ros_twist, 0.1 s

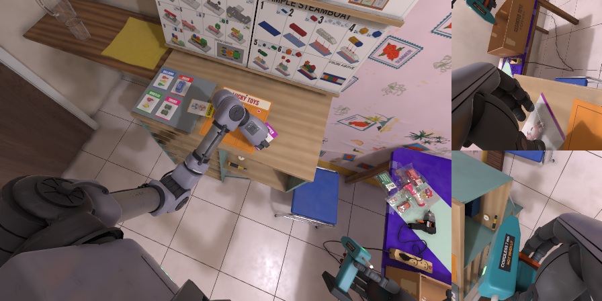R 360 -292 142, -6 100 -2, 11 -1 -99, 44, tips 15 20 124, 23 79 125, 5 79 125, -13 72 122, -33 73 109. L 518 147 76, 47 -10 -87, 21 98 0, 35, tips 15 -20 125, 23 -72 125, 5 -68 126, -12 -43 55, -28 -40 51. Base. Camera 202 37 744, 27 24 -93, 66 -75 0

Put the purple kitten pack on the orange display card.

right_twist: {linear: {x: 0.000, y: 0.000, z: 0.000}, angular: {x: 0.00, y: 0.00, z: 0.00}}
right_gripper: {position: 0.040}
right_thumb: {thumb_x: 0.000, thumb_y: 0.000, thumb_z: 0.000}
right_index: {index_x: 0.000, index_y: 0.000, index_z: 0.000}
right_middle: {middle_x: 0.000, middle_y: 0.000, middle_z: 0.000}
right_ring: {ring_x: 0.000, ring_y: 0.000, ring_z: 0.000}
right_little: {little_x: 0.000, little_y: 0.000, little_z: 0.000}
left_twist: {linear: {x: -0.022, y: 0.037, z: 0.000}, angular: {x: 0.01, y: 0.01, z: 0.49}}
left_gripper: {position: 0.021}
left_thumb: {thumb_x: 0.000, thumb_y: 0.000, thumb_z: 0.000}
left_index: {index_x: 0.000, index_y: 0.000, index_z: 0.000}
left_middle: {middle_x: 0.000, middle_y: 0.000, middle_z: 0.000}
left_ring: {ring_x: 0.000, ring_y: 0.000, ring_z: 0.000}
left_little: {little_x: 0.000, little_y: 0.000, little_z: 0.000}
cmd_vel: {linear: {x: 0.000, y: 0.000}, angular: {z: 0.00}}
